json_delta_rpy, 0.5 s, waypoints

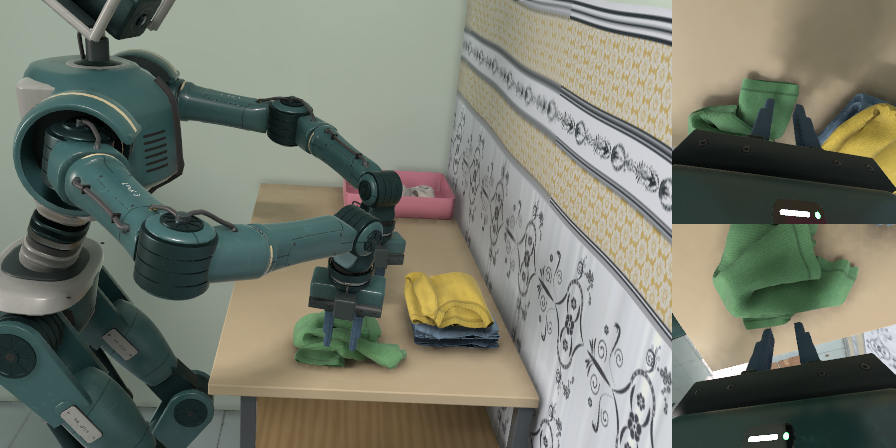R 445 -248 58, -3 20 -98, 99 -16 -7, 30. L 501 -73 47, -6 0 -100, 98 20 -6, 27. Base. Camera 344 -1238 646, 8 93 -37, 100 -6 6

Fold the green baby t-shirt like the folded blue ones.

{"right": {"position": {"x": -0.8, "y": 4.4, "z": -33.0}, "rotation": {"roll": 1.0, "pitch": -0.1, "yaw": -0.8}}, "left": {"position": {"x": 1.4, "y": -1.1, "z": -28.4}, "rotation": {"roll": -0.4, "pitch": 0.4, "yaw": 1.5}}}
